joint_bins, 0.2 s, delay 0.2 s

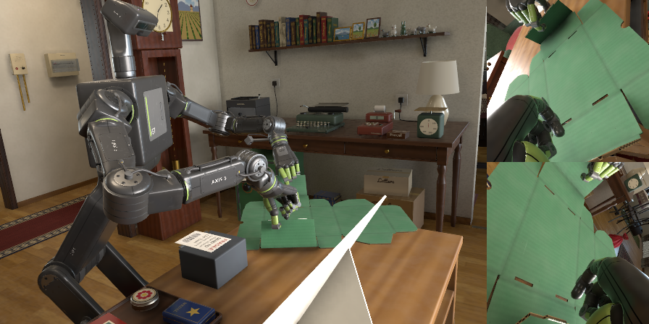R joints 45 54 -57 108 71 -52 -35, 478 -182 57, 27 -8 -96, 29 96 0, 26, tips 19 19 106, 16 75 107, 6 44 74, -10 40 66, -21 39 60. L joints 47 48 -55 100 80 -60 -43, 476 157 55, 15 3 -99, -19 98 0, 26, tips 16 -18 107, 16 -75 107, 6 -44 74, -10 -40 66, -22 -39 59. Torso joints 421. Base. Camera 518 -1173 490, -13 96 -25, 99 12 -7

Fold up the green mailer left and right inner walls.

128 128 128 128 128 128 128 68 128 128 128 128 128 128 128 128 128 128 128 128 128 128 128 128 128 128 128 128 128 128 69 128 128 128 128 128 128 128 128 128 128 128 128 128 128 128 128 128 128 128
